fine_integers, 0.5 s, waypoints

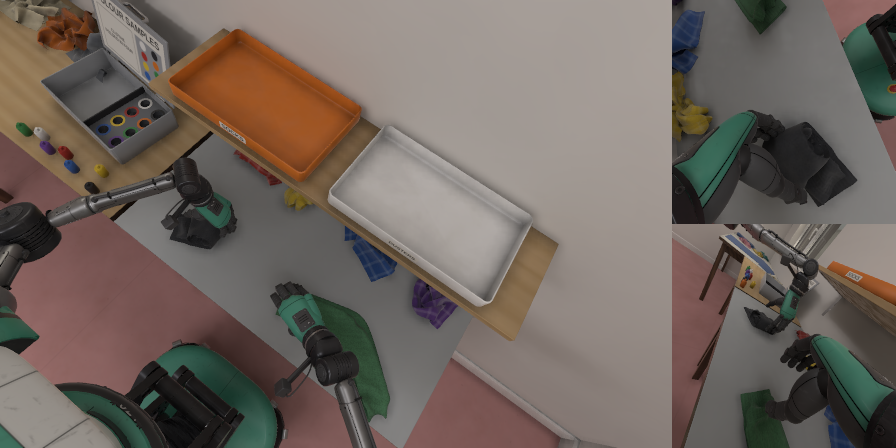R 430 -75 123, 12 32 -94, 32 88 34, 60, tips 15 9 124, 21 84 125, 4 85 125, -13 85 122, -28 86 110. L 491 248 53, -15 44 -89, -26 85 46, 90, tips 15 6 125, 21 -99 125, 4 -99 125, -13 -100 122, -28 -99 105. Base. Camera 322 -179 978, 38 15 -91, 58 -81 11
43027,-7484,12304,5312,29828,5206,5990,1513,949,12435,2093,8422,12534,414,8456,12546,-1254,8513,12205,-2765,8642,10963,49060,24806,5339,4522,-29398,-7221,8988,1475,567,12455,2084,-9910,12535,393,-9930,12533,-1260,-9992,12155,-2822,-9944,10497,0,0,0

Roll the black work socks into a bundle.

43025,-7493,12297,5312,29830,5211,6010,1515,930,12433,2089,8440,12534,417,8473,12548,-1251,8531,12206,-2743,8612,10949,49104,24797,4706,4517,-29410,-7282,9048,1486,604,12444,2078,-9939,12529,395,-9956,12531,-1264,-9973,12158,-2822,-9963,10525,0,-14,-2
